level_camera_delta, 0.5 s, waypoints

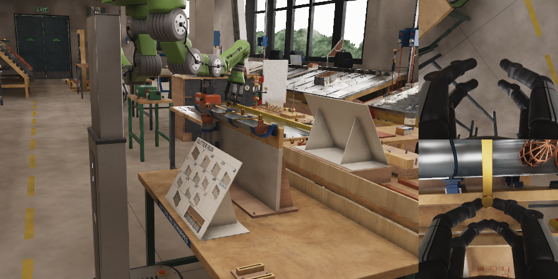R 115 260 1956, -15 99 -7, -37 1 93, 10, tips 19 -13 146, 18 13 146, -18 5 145, -18 -5 145. L -495 295 2188, 0 100 0, -98 0 22, 33, tips 19 24 146, 18 -25 147, -18 -24 147, -18 24 147. Base. Camera 647, 0 22 97, 100 -2 0

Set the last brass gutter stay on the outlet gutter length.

R500504499499501501490t500517492i501474487m500477486r500524486 L500500500500500500501t500500500i500499500m500501499r500500500 B500500500
